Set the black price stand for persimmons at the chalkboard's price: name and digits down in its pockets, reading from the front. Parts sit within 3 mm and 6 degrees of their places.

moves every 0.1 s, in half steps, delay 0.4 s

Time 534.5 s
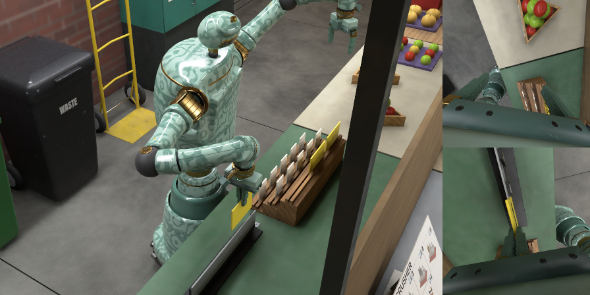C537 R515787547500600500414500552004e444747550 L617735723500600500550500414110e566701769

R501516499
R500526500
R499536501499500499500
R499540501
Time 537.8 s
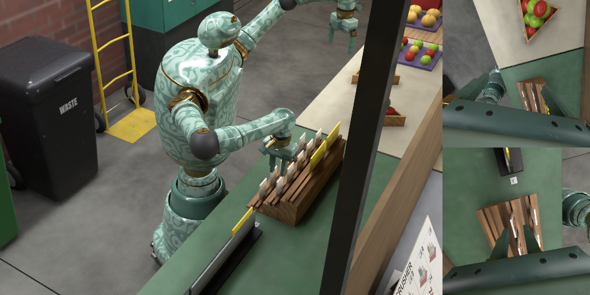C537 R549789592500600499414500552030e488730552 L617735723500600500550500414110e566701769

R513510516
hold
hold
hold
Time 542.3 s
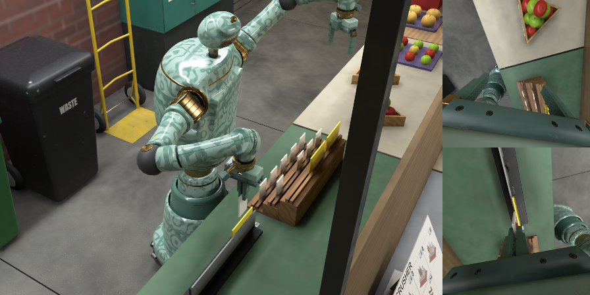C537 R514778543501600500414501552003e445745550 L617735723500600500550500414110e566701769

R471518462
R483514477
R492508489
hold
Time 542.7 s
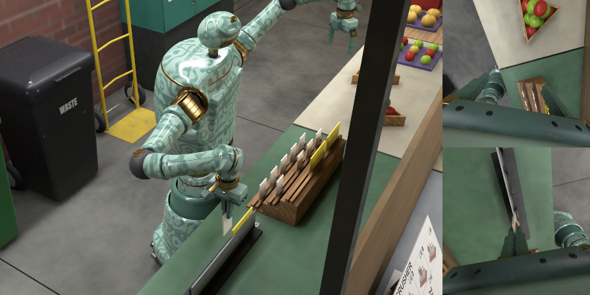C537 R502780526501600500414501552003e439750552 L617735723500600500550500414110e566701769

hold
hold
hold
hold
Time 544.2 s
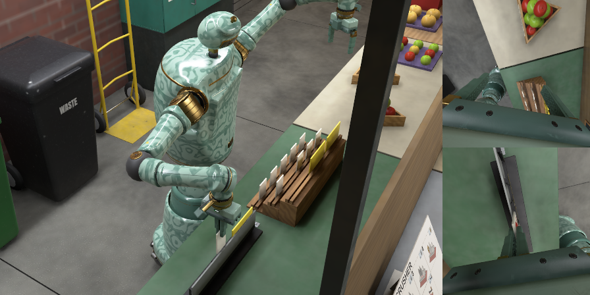C537 R499792519500600499414501552003e436753553 L617735723500600500550500414110e566701769

R499540501
R499540501
R499532501
R499522501
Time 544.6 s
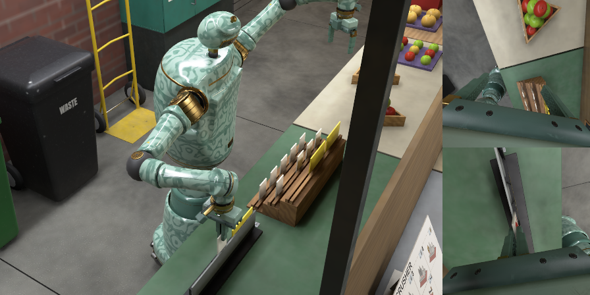C537 R500796519500600499414501552003e436753553 L617735723500600500550500414110e566701769

R499512501
hold
hold
R500498500500500500526
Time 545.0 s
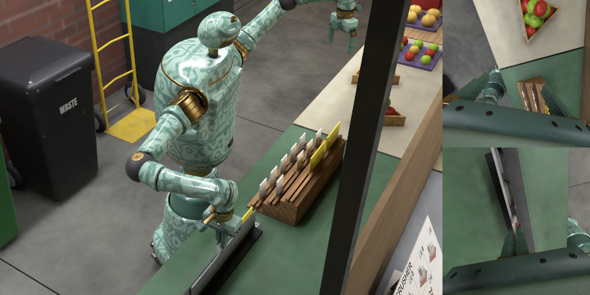C537 R500805519500600499414501552003e435755554 L617735723500600500550500414110e566701769

hold
hold
hold
R499496501
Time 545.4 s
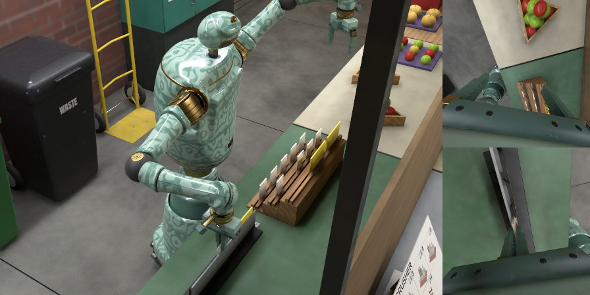C537 R499806519501600499414501552003e435755554 L617735723500600500550500414110e566701769

R500476503
R503456509
R517442531
R531440560
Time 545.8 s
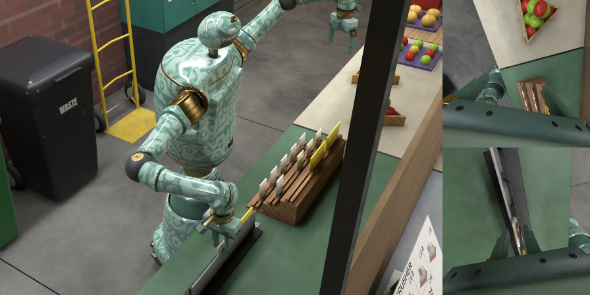C537 R500806519500600499414501552029e435755554 L617735723500600500550500414110e566701769

R542454580
R546472590
R547486594
R549494598503500500500
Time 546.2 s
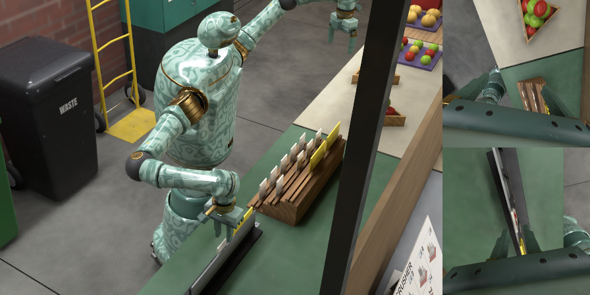C537 R502797524501600499414501552029e436753554 L617735723500600500550500414110e566701769

R549498598
R550500597
R550500597
R550500597e562456489 Le500500500
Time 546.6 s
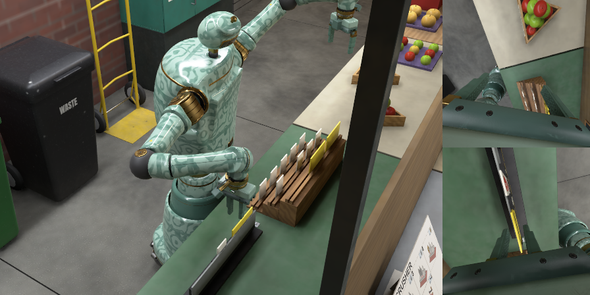C537 R512791543500600499414501552029e439750552 L617735723500600500550500414110e566701769

R550498597
R549498595
R547500597
R550500597
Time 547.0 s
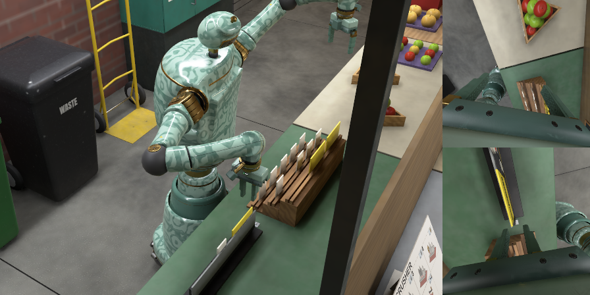C537 R522791563500600499414500552029e450744549 L617735723500600500550500414110e566701769

R551500598
R550500597e600470522
R550500597
R550498597
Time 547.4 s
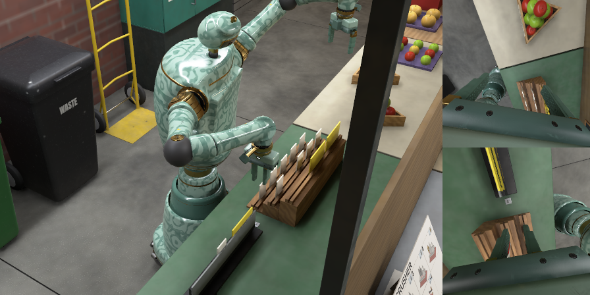C537 R533791584500600499414500552029e467734548 L617735723500600500550500414110e566701769

R551500598
R550500597
R551500598
R551500598
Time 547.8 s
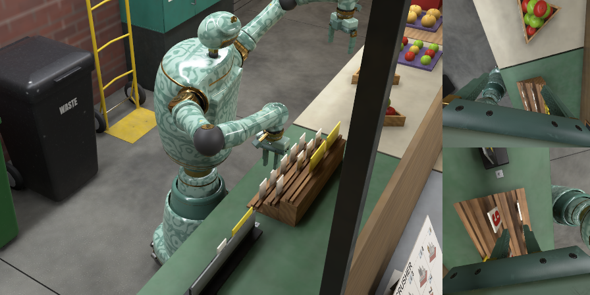C537 R543791604500600500414500552029e489728553 L617735723500600500550500414110e566701769

R550502597
R550506597
R550514594
R546524587
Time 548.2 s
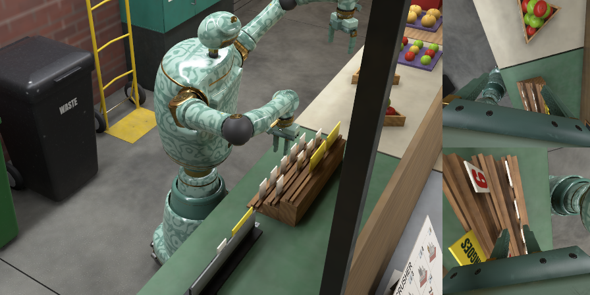C537 R554791625500600500414500552029e510726564 L617735723500600500550500414110e566701769

R536536568
R525542548
R514538526
R506528511
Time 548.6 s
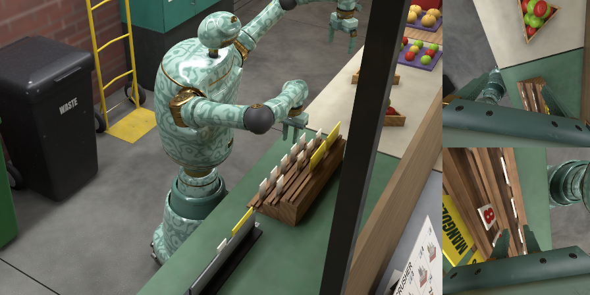C537 R564793645499600500414499552029e527727580 L617735723500600500550500414110e566701769

R501514504
hold
hold
hold
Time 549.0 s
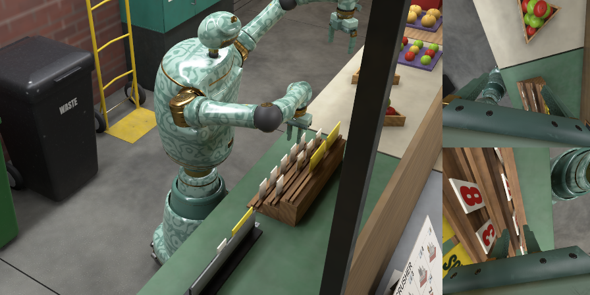C537 R569801654500600501414499552029e535732590 L617735723500600500550500414110e566701769

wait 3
R500520497
R500540494497500500500
R500544497
R500536500
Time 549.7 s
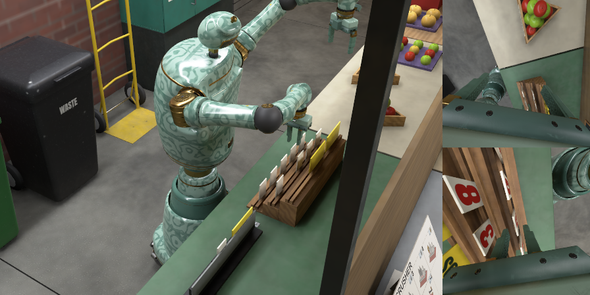C537 R569802654500600501414500552029e535733590 L617735723500600500550500414110e566702769

R497520500
R499506499
hold
R500498500500500500471
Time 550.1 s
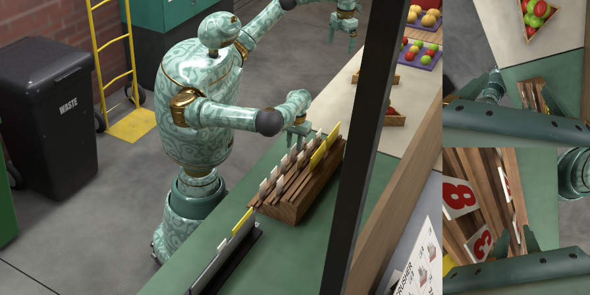C537 R569810654500600500414500552029e536737591 L617735723500600500550500414110e566702769

R499498501
hold
hold
hold
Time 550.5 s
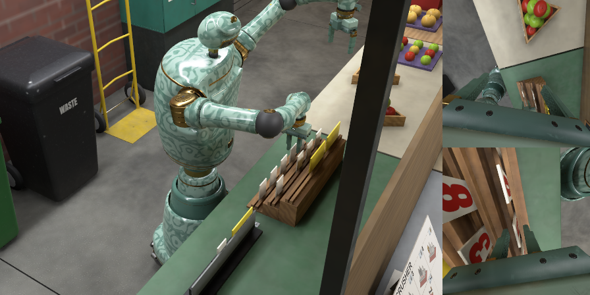C537 R569812653500600500414500552025e536739591 L617735723500600500550500414110e566701769

hold
R500476500
R499448499
R496420493
R490406484500500500500
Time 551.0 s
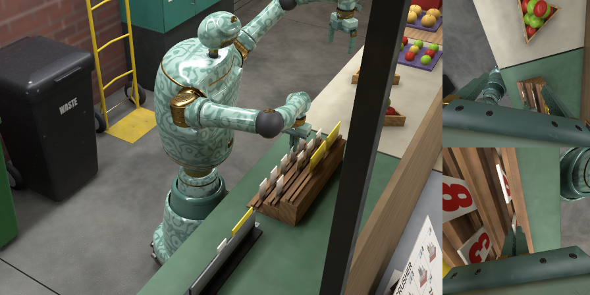C537 R569812654500600500414500552003e536739591 L617735723500600500550500414110e566701769

R481406466
R468416447
R460434427
R454456416
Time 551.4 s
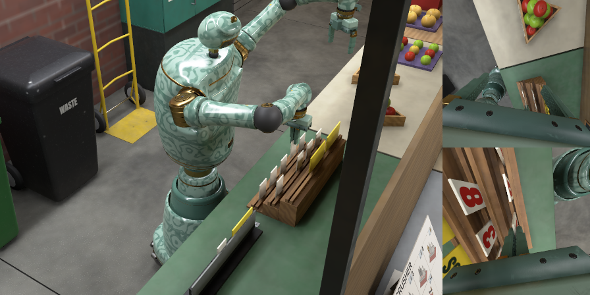C537 R569799652500600500414501552003e535733590 L617735723500600500550500414110e566702769

R449476408
R446490405
R444496403
R446500405
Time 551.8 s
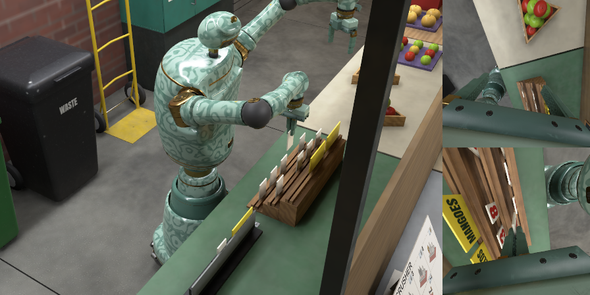C537 R562783640501600500414501552003e525722580 L617735723500600500550500414110e566702769

R446502405
R447500403
R447500403
R446502405
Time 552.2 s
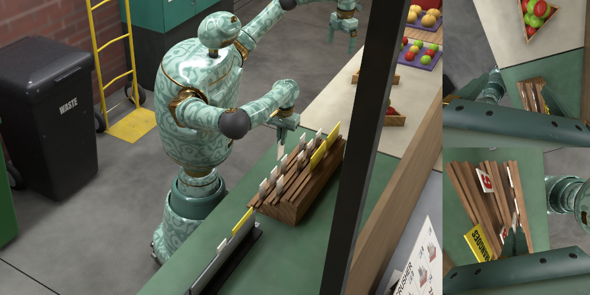C537 R551781620501600500414501552003e508721564 L617735723500600500550500414110e566702769

R446502405
R447500403
R447500403
R446502402
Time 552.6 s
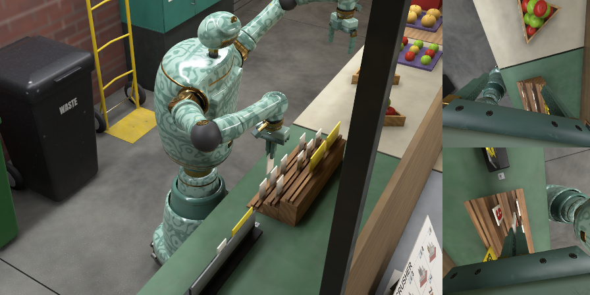C537 R540781599501600500414501552003e487724553 L617735723500600500550500414110e566702769

R447502403
R447500403
R447500403499500501500
R446502402
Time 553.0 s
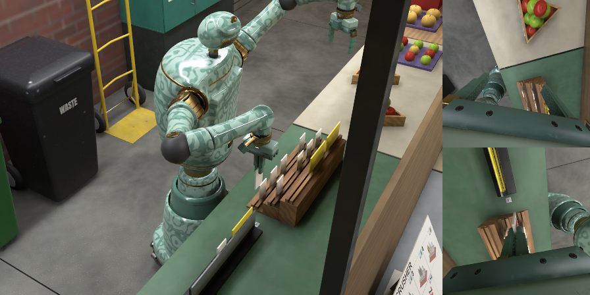C537 R529781579501600500414501552003e465732549 L617735723500600500550500414110e566702769

R447502403
R447502403
R446502402
R446502402
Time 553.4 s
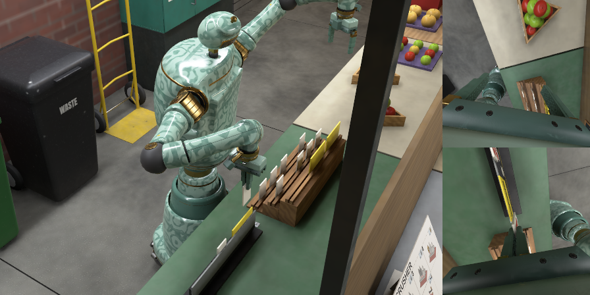C537 R518780558501600500414501552003e449742549 L617735723500600500550500414110e566702769

R446500402
R446500402
R446502402
R449504408
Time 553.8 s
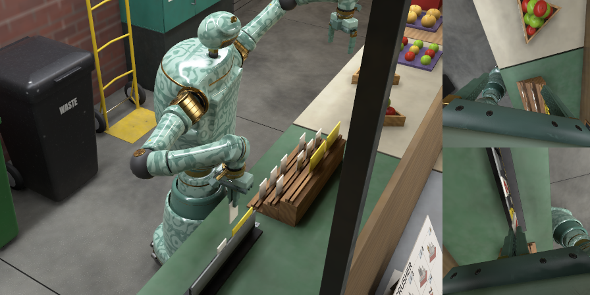C537 R507780538501600500414501552003e440750552 L617735723500600500550500414110e566702769

R454508419
R462510433
R475512455
R485512473
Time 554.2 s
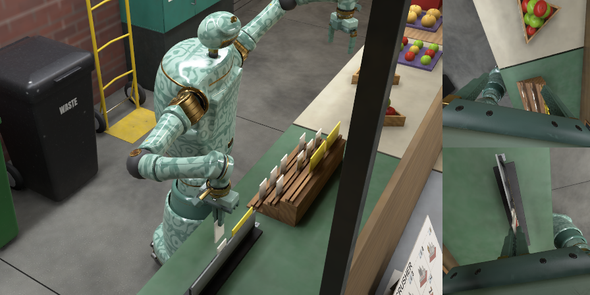C537 R496781517501600500414501552003e437751553 L617735723500600500550500414110e566702769

R492508489
hold
hold
hold
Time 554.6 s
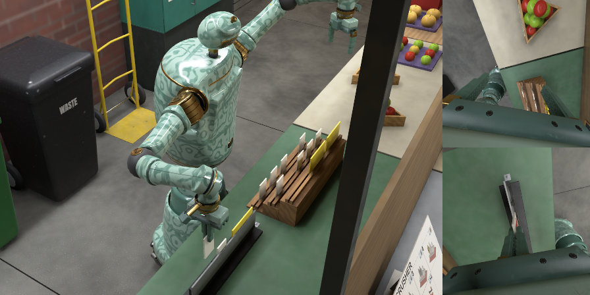C537 R489783505501600500414501552003e438749553 L617735723500600500550500414110e566702769

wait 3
R500516497
R500534497
R500540497
R500534500
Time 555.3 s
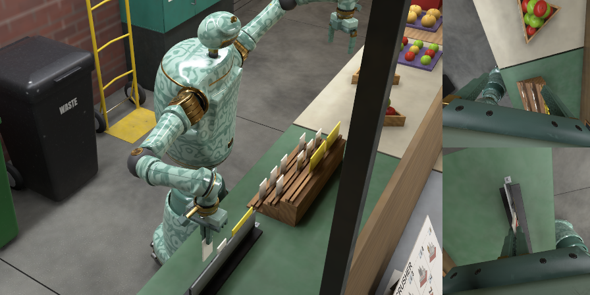C537 R489783504500600499414501552003e438749553 L617735723500600500550500414110e566701769

R504524499
R506514497
R506512497
R501516499
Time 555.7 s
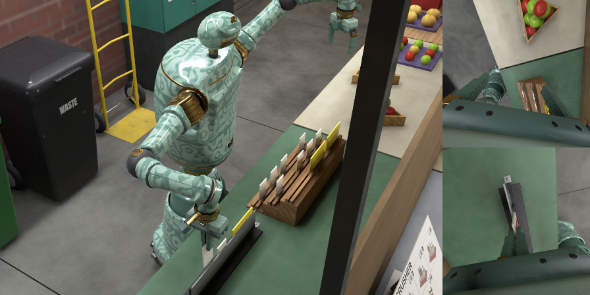C537 R489790504500600499414500552003e437750553 L617735723500600500550500414110e566702769

R500526500
R499536501
R499540501
R499538501
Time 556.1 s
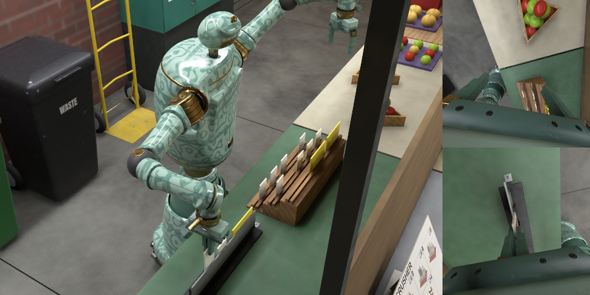C537 R490794503500600499414501552003e437750553 L617735723500600500550500414110e566701769

R499532501
R496524501
R497512500
hold
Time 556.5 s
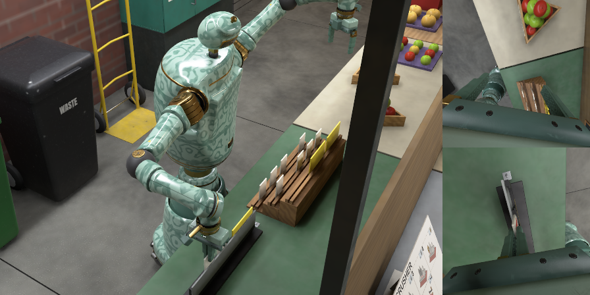C537 R490802503500600499414501552003e437751553 L617735723500600500550500414110e566702769

hold
R499500501500500500526
hold
hold
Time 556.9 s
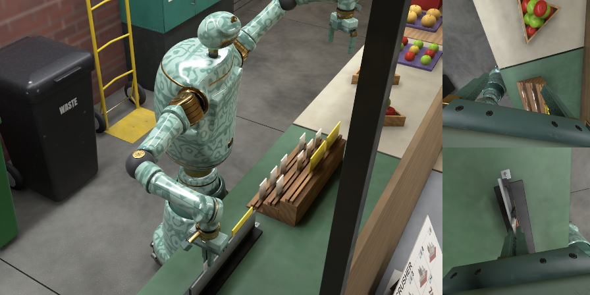C537 R490806503501600499414501552003e436752553 L617735723500600500550500414110e566702769

R500498500
R501486501
R503462503
R513444521
R532436550
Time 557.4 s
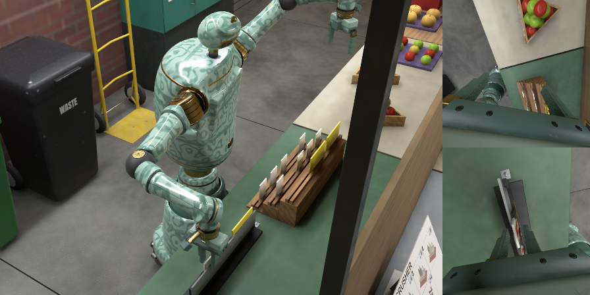C537 R490807503500600499414501552029e436752553 L617735723500600500550500414110e566702769

R546446573
R557464587
R561480594503500500500
R563490595
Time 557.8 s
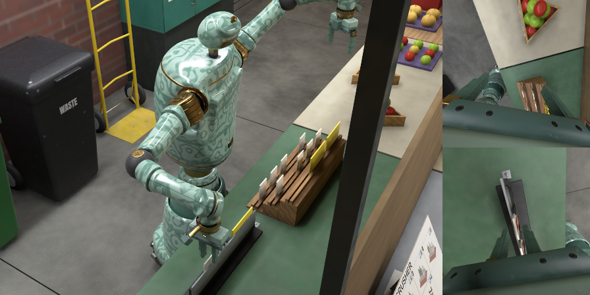C537 R491800505501600499414501552029e436751553 L617735723500600500550500414110e566701769

R561496597
R561498597
R563498598
R564496597
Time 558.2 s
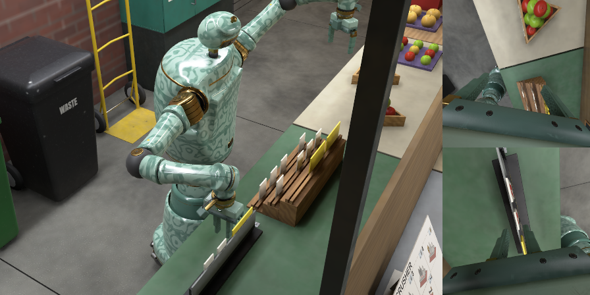C537 R502791522500600499414501552029e437750553 L617735723500600500550500414110e566701769

R564498597
R563498598e567468488 Le499500501
R561498597
R561496597
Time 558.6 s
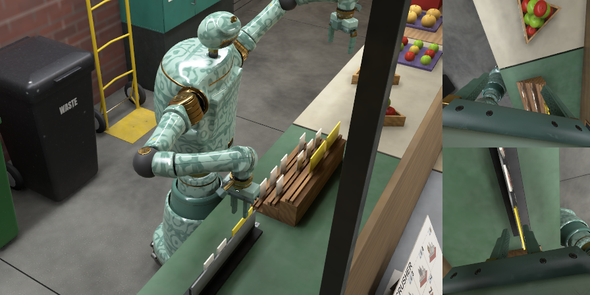C537 R515791543500600499414501552029e444747551 L617735723500600500550500414110e566701769

R563498598
R564498597
R564498597
R561498597
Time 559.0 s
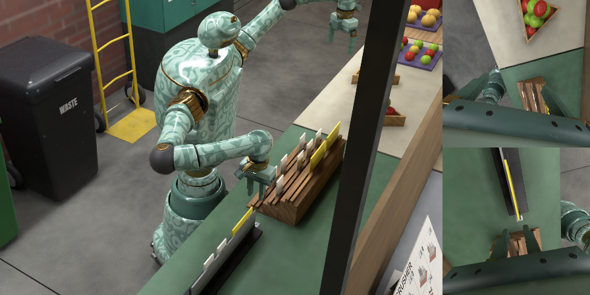C537 R529790563500600499414501552029e458741548 L617735723500600500550500414110e566701769

R563498598
R564498597e603482536
R564498597e604486546
R564498597
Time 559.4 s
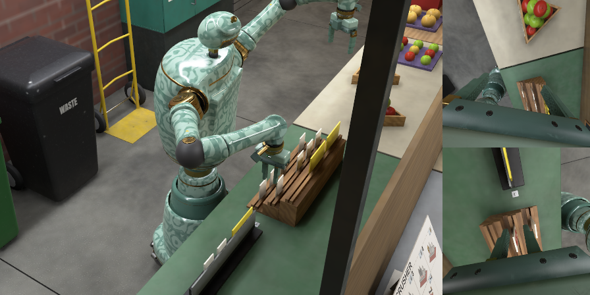C537 R542790584500600500414500552029e478736549 L617735723500600500550500414110e566701769

R563498595
R563496595
R563498598
R563498598
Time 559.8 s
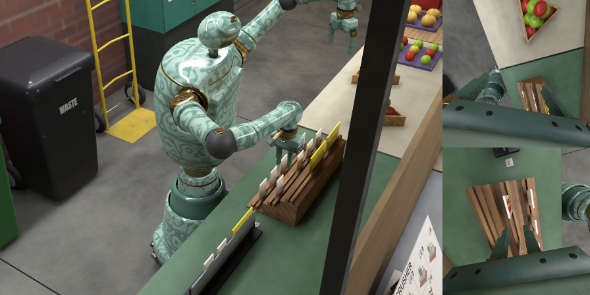C537 R555789604500600500414500551029e501732556 L617735723500600500550500414110e566701769

R563498598
R564498597
R564500597
R563500595
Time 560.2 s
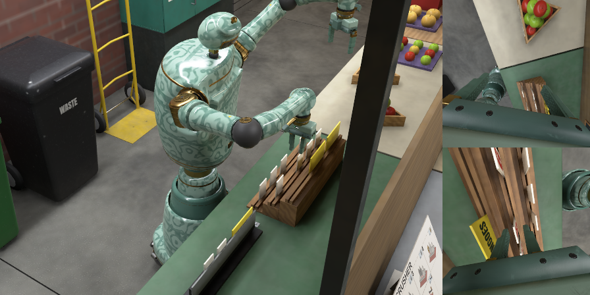C537 R569789625500600500414500551029e520732570 L617735723500600500550500414110e566702769

R557504590
R549506575
R536508557
R524510536
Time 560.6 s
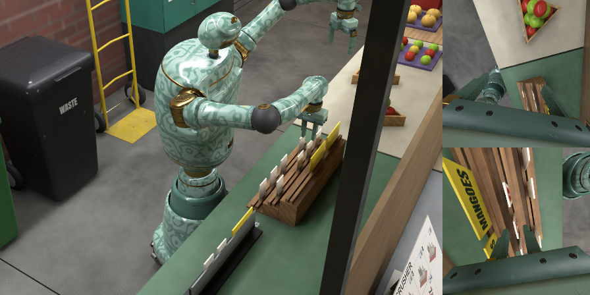C537 R582788645500600500414499552029e535732590 L617735723500600500550500414110e566702769

R513510519
hold
R501502501
hold
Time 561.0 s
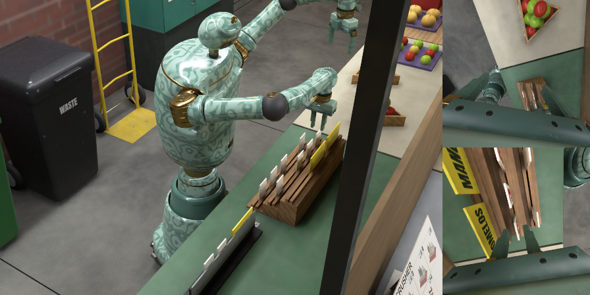C537 R592789661499600501414499552029e542733608 L617735723500600500550500414110e566702769

hold
hold
hold
hold
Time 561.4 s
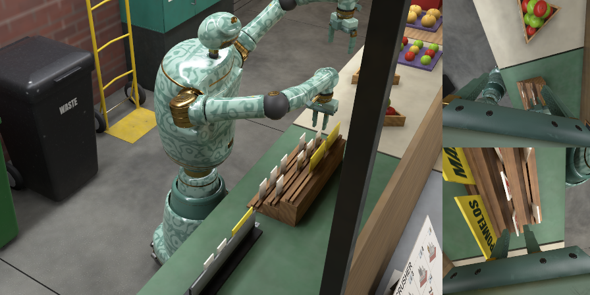C537 R594791664500600501414500552029e543734611 L617735723500600500550500414110e566702769

R499520499
R499542499499500501500
R499546499
R500536500
R500518500
hold
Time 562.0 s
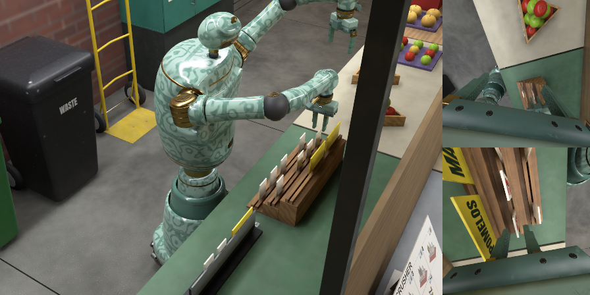C537 R594794664500600501414500551029e543735611 L617735723500600500550500414110e566702769

hold
R497500500500500500471
hold
R500498500
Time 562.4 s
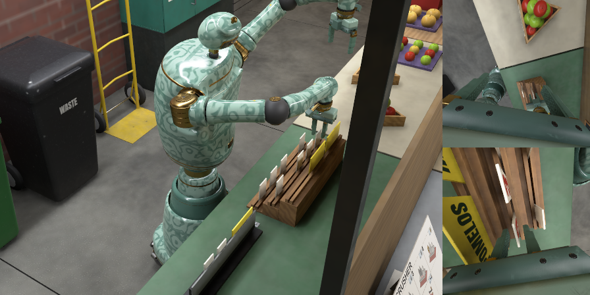C537 R594800663500600500414500552029e543739611 L617735723500600500550500414110e566702769

R500498500
hold
hold
R499474501
R499448499
